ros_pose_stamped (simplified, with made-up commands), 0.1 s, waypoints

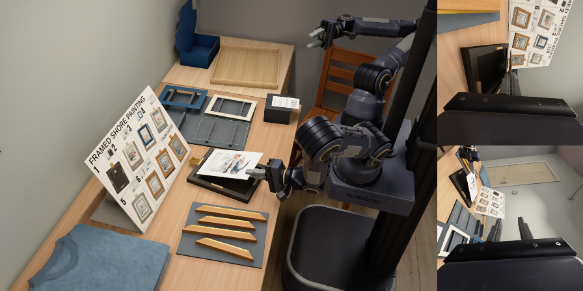R 311 -246 357, 50 87 0, 0 0 100, 35. L 405 277 97, 95 -14 -28, 27 -4 96, 1. Base. Camera 201 1277 1080, 23 -73 -65, -95 -31 1
right_pose: {position: {x: 0.3113, y: -0.2458, z: 0.3569}, orientation: {x: 0.180, y: 0.682, z: 0.685, w: 0.182}}
right_gripper: {position: 0.0347}
left_pose: {position: {x: 0.4049, y: 0.2769, z: 0.0973}, orientation: {x: 0.605, y: 0.522, z: 0.395, w: 0.453}}
left_gripper: {position: 0.0007}
base: {forward: 0.0000, left: 0.0000, turn_left: 0.000}

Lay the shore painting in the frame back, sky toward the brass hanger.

right_pose: {position: {x: 0.3112, y: -0.2457, z: 0.3570}, orientation: {x: 0.180, y: 0.682, z: 0.685, w: 0.181}}
left_pose: {position: {x: 0.4066, y: 0.2759, z: 0.0987}, orientation: {x: 0.608, y: 0.519, z: 0.391, w: 0.456}}
left_gripper: {position: 0.0004}
base: {forward: 0.0006, left: -0.0004, turn_left: 0.000}
